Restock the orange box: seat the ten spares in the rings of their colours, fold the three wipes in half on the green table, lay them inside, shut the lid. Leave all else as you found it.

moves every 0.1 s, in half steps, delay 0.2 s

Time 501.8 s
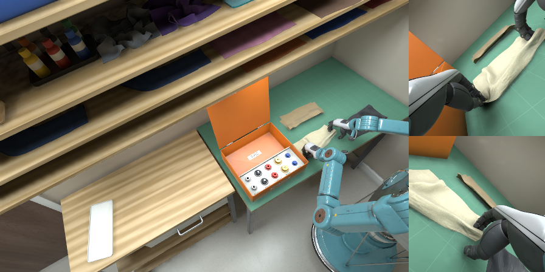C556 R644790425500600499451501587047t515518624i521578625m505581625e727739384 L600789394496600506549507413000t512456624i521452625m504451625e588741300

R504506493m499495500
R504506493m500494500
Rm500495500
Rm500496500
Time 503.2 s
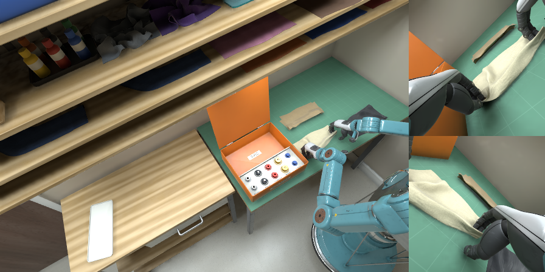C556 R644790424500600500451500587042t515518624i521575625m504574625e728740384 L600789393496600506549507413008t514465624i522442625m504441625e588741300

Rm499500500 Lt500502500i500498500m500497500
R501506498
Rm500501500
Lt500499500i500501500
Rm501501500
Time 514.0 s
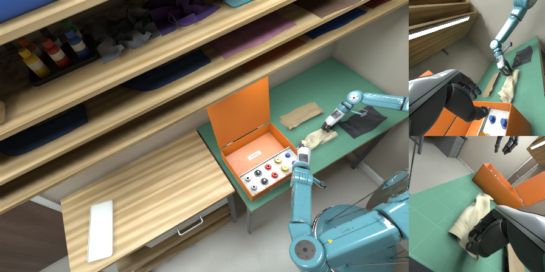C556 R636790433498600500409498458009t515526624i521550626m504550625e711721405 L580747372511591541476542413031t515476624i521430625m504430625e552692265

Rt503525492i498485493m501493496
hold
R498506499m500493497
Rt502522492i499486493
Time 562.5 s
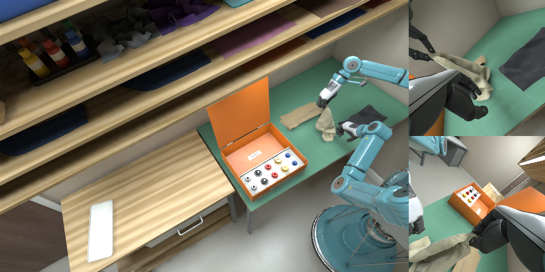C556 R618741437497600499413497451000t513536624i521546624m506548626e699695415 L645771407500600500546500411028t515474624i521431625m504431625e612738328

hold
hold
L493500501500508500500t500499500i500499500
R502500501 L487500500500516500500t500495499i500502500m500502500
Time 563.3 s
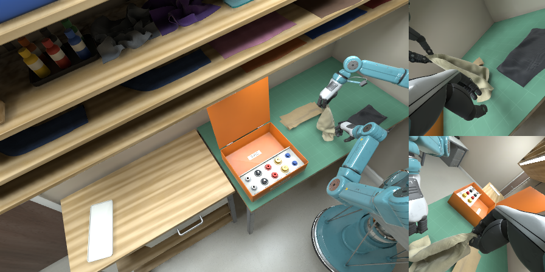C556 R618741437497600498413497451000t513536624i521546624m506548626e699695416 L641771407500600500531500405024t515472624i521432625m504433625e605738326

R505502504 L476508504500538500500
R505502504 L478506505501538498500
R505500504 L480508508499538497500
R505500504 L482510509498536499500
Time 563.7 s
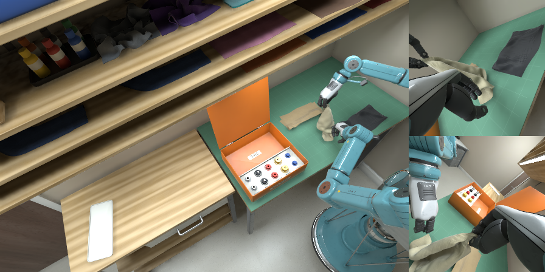C556 R619741438497600498413497451000t513536624i521546624m506548626e699695416 L636772408500600500507500400026t515474624i521432625m504433625e597737324

R505500504499498502500 L483510512500536500500e462476510
R505500504 L484510514500538500500
R505502504500500500500 L483512516500538500500
R505502504 L483514516500536500500
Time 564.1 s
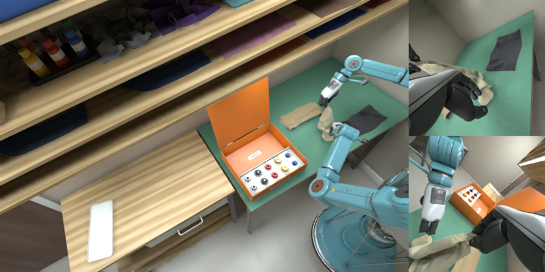C556 R620741439497600498413496450000t513536624i521546624m506548626e700695416 L632774410500600500480500402026t515474624i521432625m504433625e589733325

R506502505 L485516517500536500500
R505500504 L485518517500538500500
R505500504 L487520518500538500500
R505500504 L490522515500536500500
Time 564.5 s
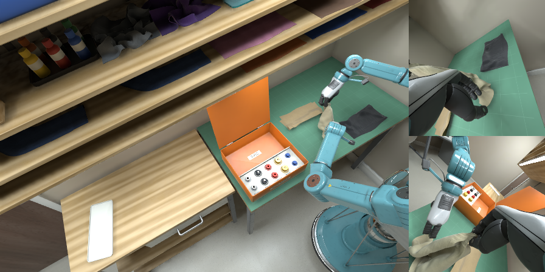C556 R621741440497600498413496451000t513536624i521546624m506548626e700696416 L629778414500600500451500413026t515474624i521432625m504433625e583726330

R505502504 L496524513501530498500
R503502504 L499526511501526498500
L503524508500518500500
L504516506500512500500
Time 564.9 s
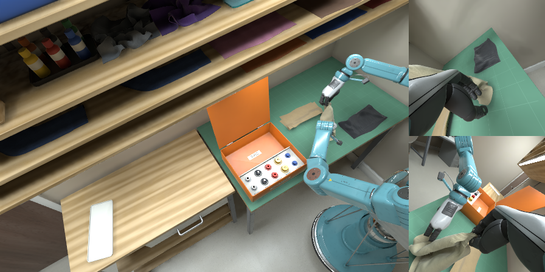C556 R622742441497600498413496451000t513536624i521546624m506548626e701696416 L627783417500600500433500426026t515474624i521432625m504433625e585723335

R500500500 L504508502
L502504501
hold
hold
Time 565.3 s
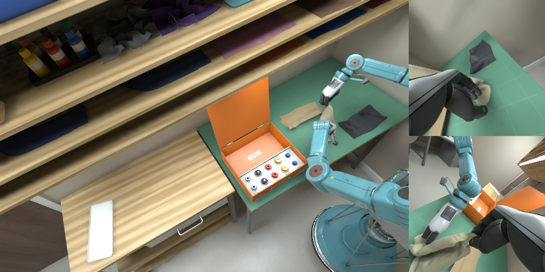C556 R622742441497600498413496451000t513536624i521546624m506548626e701696416 L628785418500600500429500430026t515474624i521432625m504433625e586723336

hold
hold
hold
hold
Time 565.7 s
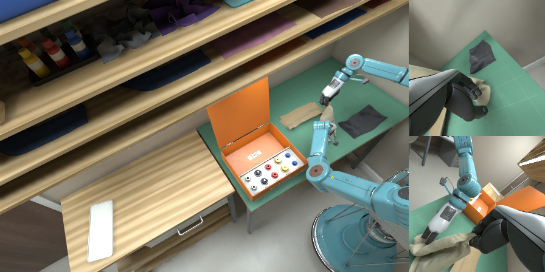C556 R622742441497600498413496451000t513536624i521546624m506548626e701696416 L628785418500600500429500430026t515474624i521432625m504433625e587723336

hold
hold
hold
hold
hold
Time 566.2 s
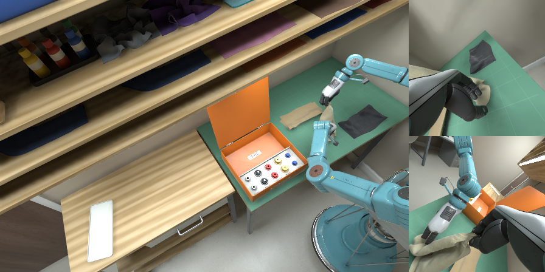C556 R622742441497600498413496451000t513536624i521546624m506548626e701696416 L628785418500600500429500430026t515474624i521432625m504433625e587723336

hold
L500508500499500502500
L503516499
L504522500
L502520501499500502500
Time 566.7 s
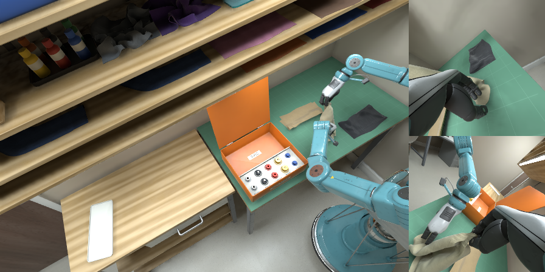C556 R622742441497600498413496451000t513536624i521546624m506548626e701696416 L628787418500600499429499430026t515474624i521432625m504433625e587724337

L500512500
hold
hold
hold
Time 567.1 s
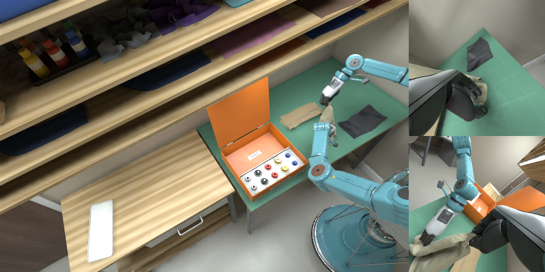C556 R622742441497600498413496451000t513536624i521546624m506548626e701696416 L628790418499600499429499430026t515474624i521432625m504433625e589724337

hold
L500502500
L500506500
L502506501
L500506500
L500506500
L500508500
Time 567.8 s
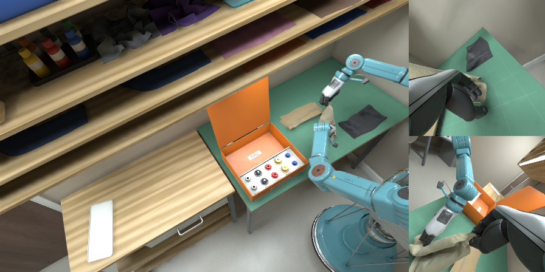C556 R622742441497600498413496451000t513536624i521546624m506548626e701696416 L628790418499600499429499430026t515474624i521433625m504433625e589724337

Li500499501
hold
Lm500498501
Li501497501
L497508496i501497501m500499501
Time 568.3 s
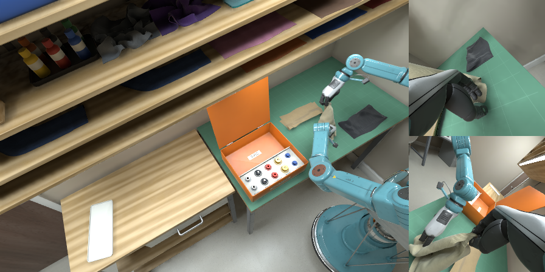C556 R622742441497600498413496451000t513536624i521546624m506548626e701696416 L629790418500600500429499430025t515474624i521435625m504433625e590724337

L499508497t500496501i500503501m500504501
L500506500m500505500
L502506501t500495500i500505500m500505500
L500506500t500494500i500506500m500506500
L502506501t500494500i500506500m500505500
Lt500495500i500506500m500506500
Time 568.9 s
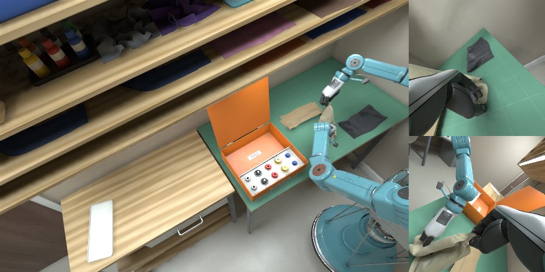C556 R622742441497600498413496451000t513536624i521546624m506548626e701696416 L629790419500600500429499430016t515469625i521438626m504438625e590724338

L500508500t500494499i500507499m500506499
L502508501t500494499i500508499m500506499
L502506501t500495500i500502499m500506500
Lt500496500m500505500
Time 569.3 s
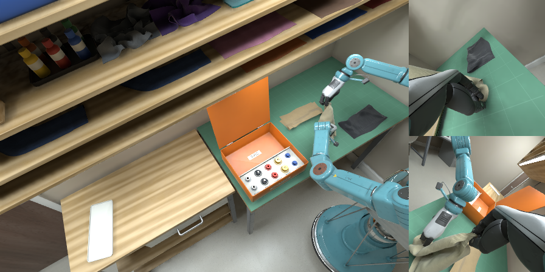C556 R622742441497600498413496451000t513536624i521546624m506548626e701696416 L630790420500600500429500430001t515462624i521445626m504446625e591724339

L500506500t500495500m500506500
L502506501t500493499m500501499
Lt500495499i500501500m500502499
Lt500490497i500505499m500504498
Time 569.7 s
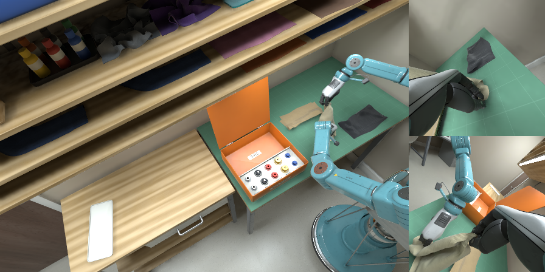C556 R622741441497600498413496451000t513536624i521546624m506548626e701696416 L631790420499600500429499430000t515461626i521445625m504449626e592724339

Lt501485494i499509497m500506497
Lt501482493i499511496m501507497
Lm501507497
hold
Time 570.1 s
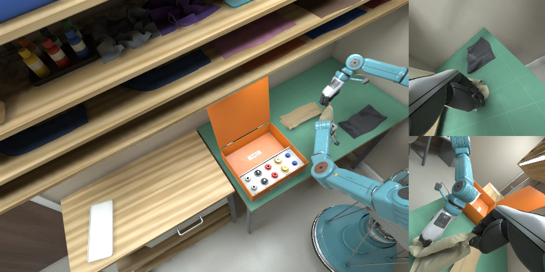C556 R622742441497600498413496451000t513536624i521546624m506548626e701696416 L631790420499600500429499430000t515458625i521446625m503449625e592724340

hold
L497498496500500500500
L493494492
L489486490
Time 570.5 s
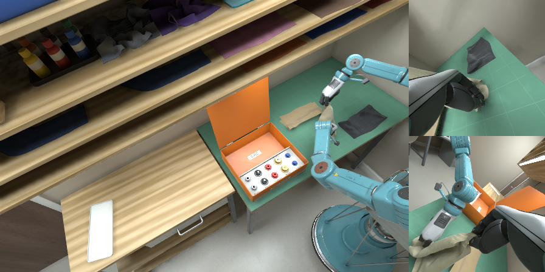C556 R622742441497600498413496451000t513536624i521546624m506548626e701696416 L631790420499600500429499430000t515458625i521447625m504450626e592724340

L488482488
L489478490
L489478490
L487478489
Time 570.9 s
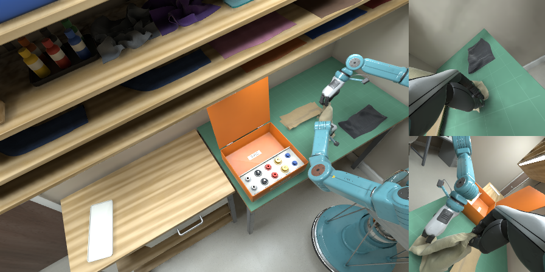C556 R622742441497600498413496451000t513536624i521546624m506548626e701696416 L629787418499600500429499430000t516458625i521447625m504450626e588724337

L488478488
L490480488
L493484492
L494488495
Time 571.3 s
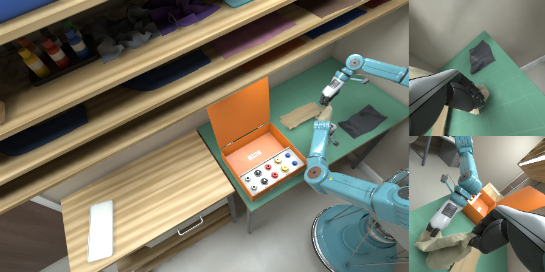C556 R622742441497600498413496451000t513536624i521546624m506548626e701696416 L627783416499600500429499430000t516458625i521447625m504450626e584723335

L495492497
L498494499
hold
hold
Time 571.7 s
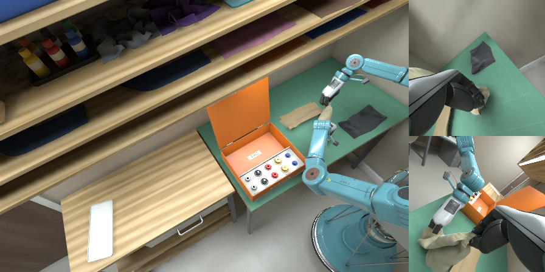C556 R622742441497600498413496451000t513536624i521546624m506548626e701696416 L625780415499600500429499430000t516458625i521447625m504450626e582723334

hold
hold
hold
hold
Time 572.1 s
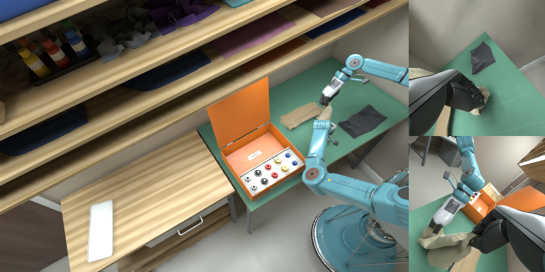C556 R622742441497600498413496451000t513536624i521546624m506548626e701696416 L625780415499600500429499430000t516458625i521447625m504450626e582723334

hold
R504498500499504502500 L496496498501500498500
R510498503499508502500 L494490495501498498500
R516498503499514502500 L490484493501494498500
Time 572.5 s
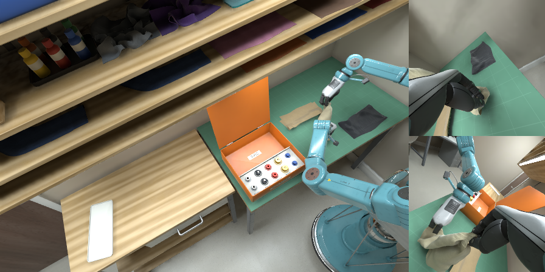C556 R622741441496600498413496451000t513536624i521546624m506548626e701696416 L625780415500600500429500430000t516458625i521447625m504450626e582723333

R519498503499518502500 L487480491503492499500
R521498502499520502500 L484476492503492499500
R523498503498522504500 L482474491501492498500
R523498503498524504500 L482472491502490496500
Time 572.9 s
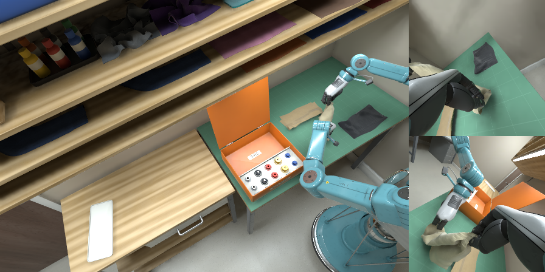C556 R626741441495600498408495460000t513536624i521546624m506547626e707698417 L623777413500600501432501427000t516458625i521447625m504450626e579723331

R522498500498526504500 L480474490504490497500
R522498500499524502500 L478474489503490499500
R521498502499524502500 L480474490501490498500
R520498501500524504500 L480474490502490496500
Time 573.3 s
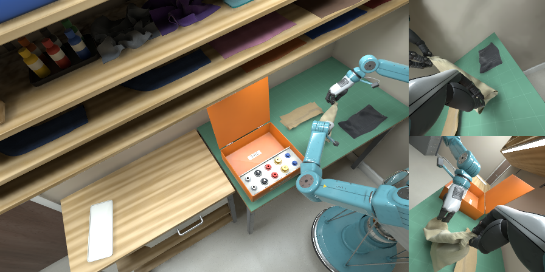C556 R631741442493600499403492479000t513536624i521546624m506547626e720702418 L619770411502600503438504422000t516458625i521447625m504450626e574722326

R519500498500526504500 L480474490504490497500
R519500498500528504500 L479474492504490497500
R519500498500528504500 L479474492504488497500
R517500497500528504500 L479476492503488499500
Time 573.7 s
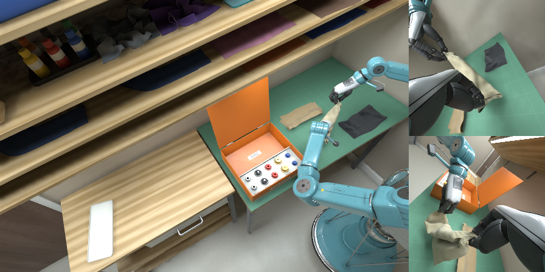C556 R635740442490599500401490498000t513536624i521546624m506547626e729704418 L614765409504600506444507417000t516458625i521447625m504450626e570721322

R517500497501530503500 L477476493503488499500
R517500497501530503500e534502494 L476474495504488497500
R516502495500528504500e529502494 L475476492504486497500
R516502495500528504500 L477476493504486497500
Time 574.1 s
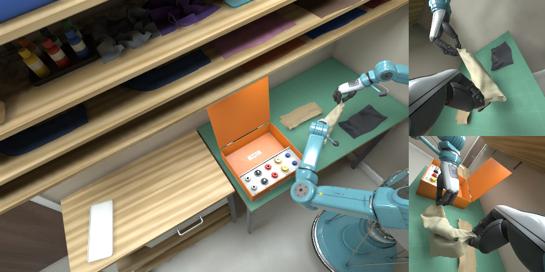C556 R638740441488599503402487516000t514536624i521546624m506547625e735705417 L610760408504600508451509414000t516458625i521447625m504450626e568720319

R516500495500530504500 L476476495503488499500
R515500496500530504500 L476476495504488500500
R515500496501530503500 L476476495505488498500
R515502496503530504500 L478476496504486497500
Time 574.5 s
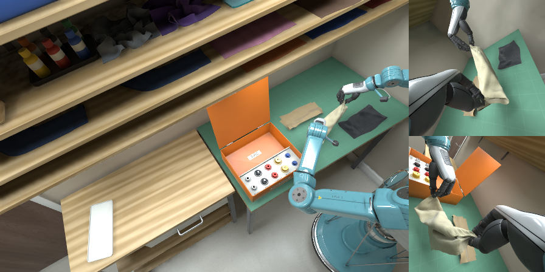C556 R641740440485599506408484536000t514536624i521546624m506547625e740706415 L605755407505599511459512409000t516458625i521447625m504450626e565719315

R513500495503532504500 L475474497503484499500
R513500495503534504500 L478476496504482500500
R513500495503534504500 L478476496505482498500
R513500495503536504500 L478476496505482498500
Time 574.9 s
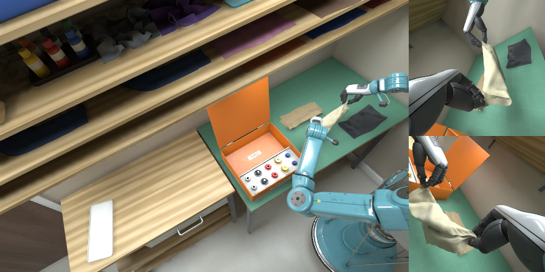C556 R644740440485598511419481556000t514536624i521546624m506546625e743709413 L600749406505599514469515406000t516458625i521447625m504450625e563718312

R513500495503536504500 L478476496504482500500
R513500495504532502500 L477478497504482500500
R511500496504528502500 L481480497504484500500
R508500497504522502500 L485484499503488499500
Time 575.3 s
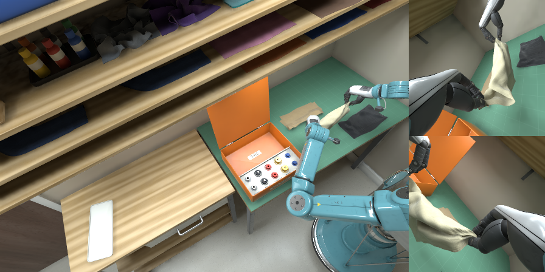C556 R648740439486597518438477576000t514536624i521546624m506546625e741715409 L595744405503598519484519403000t516457625i521447625m504450625e561718308

R505500498502516501500 L489488499503492499500
R503500499502510501500
L498498499500498500500
L500500500
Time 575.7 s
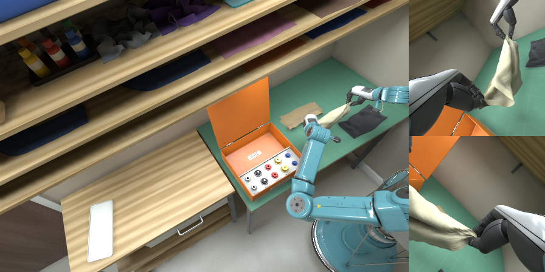C556 R649740439487597521449475582000t514535624i521546624m506546625e739717408 L592741405502598521490521403000t516457625i521447625m504450625e561717307

hold
hold
hold
hold
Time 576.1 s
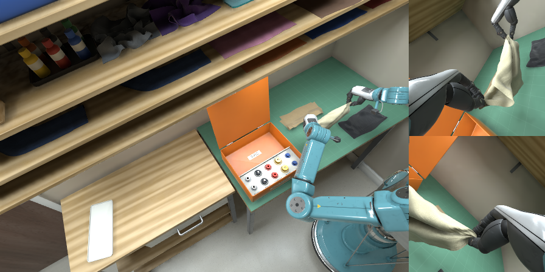C556 R649740439487597521449475582000t514535624i521546624m506546625e739717408 L592741405502598521491521403000t516457625i521447625m504450625e561717307

hold
hold
Rt504525490i498483492m499492495 Lt501481492i499511495
R504502502t504527489i498482491m499491495 Lt502473487i498516492m501509495
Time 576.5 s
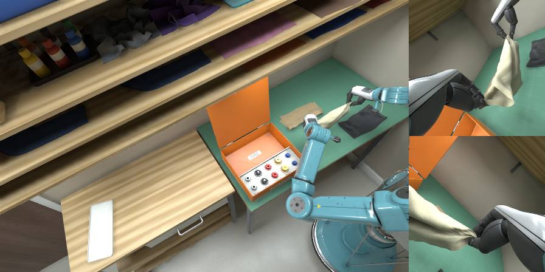C556 R649740439487597521449475582000t514535624i521546624m506546625e739717408 L592741405502598521490521403000t516457625i521447625m504450625e561717307

R505502503 Lt503472486i498517492m501510495
R507500504t504528488
R509500504
R509500504498500499500m501492495
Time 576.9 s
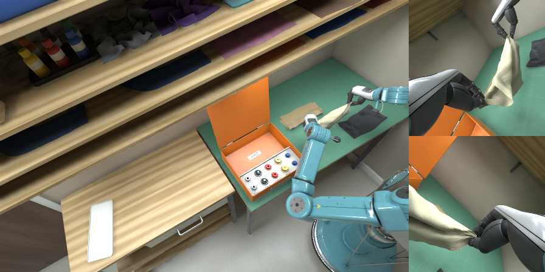C556 R650740439487597521449475582000t514535624i521546624m504545625e740717408 L592741405502598521490521403000t517456624i524449625m505451625e561717307

R506500505 Li495515493
R506498505
R509500504
R509500504 Li497516492m500509495
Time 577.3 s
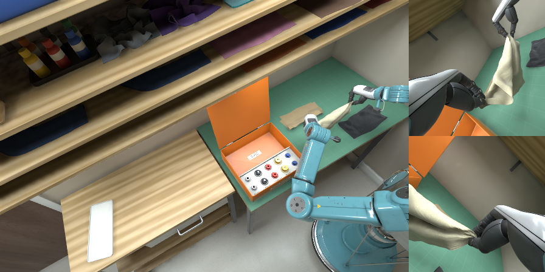C556 R651740440488597521449476583000t514536624i521546624m504545625e742717408 L592741405502598521490521403000t516456624i522448625m505452625e561717307

R509500504
R507500504
R507500504
R508500506
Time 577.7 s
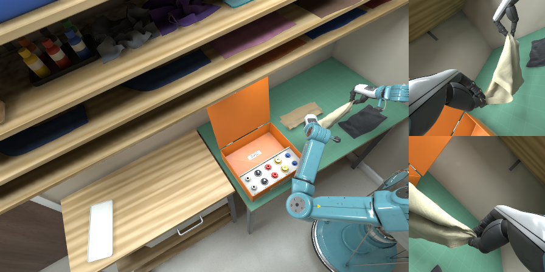C556 R653740441488597521449476583000t514536624i521546624m504545625e743716408 L592741405502598521490521403000t518456624i525449625m507451626e561717307

R508500506
R509500504e512490503
R507500504
R505500503
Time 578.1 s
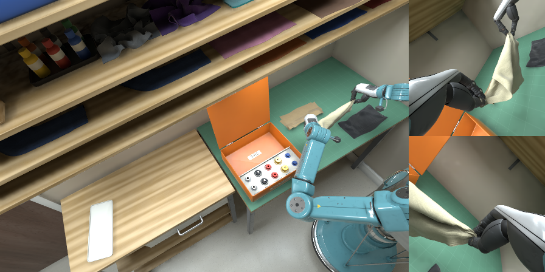C556 R655741442488597521449476583000t514536624i521546624m504545625e746715408 L592741405502598521490521403000t518456624i525449625m507451626e561717307

R502500501
hold
hold
hold
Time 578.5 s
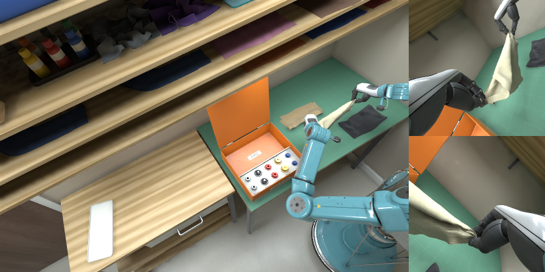C556 R656740442488597521449476583000t514536624i521546624m504545625e746714408 L592741405502598521490521403000t518456624i525449625m507451626e561717307

L498500499
L495500497
L493500496
L494500495
L492500494
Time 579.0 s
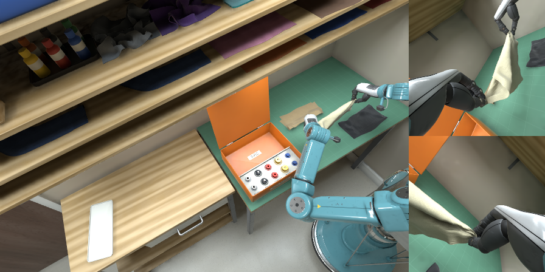C556 R656740442488597521449476583000t514536624i521546624m504545625e746714408 L592741405502598521490521403000t518456624i525449625m507451626e561717306

L491500496
L491500496
L493500496
L494500495
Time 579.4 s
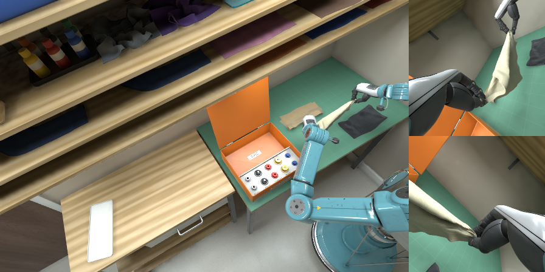C556 R656740442488597521449476583000t514536624i521546624m504545625e746714408 L590741404502598521490521403000t518456624i525449625m507451626e560717305

L492500494
L491500496
L491500496
L491500496
